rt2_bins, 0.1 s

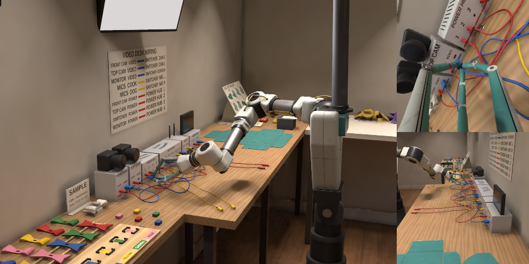R 740 -115 54, 87 -7 -49, -49 5 -87, 7, tips 0 -16 201, 6 2 199, -7 3 200. Base. Camera -145 1704 717, 35 -91 -22, -93 -36 0

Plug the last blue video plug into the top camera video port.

0 129 128 127 128 128 128 255 128 128 128 128 128 128 128 128 128 128 128 128
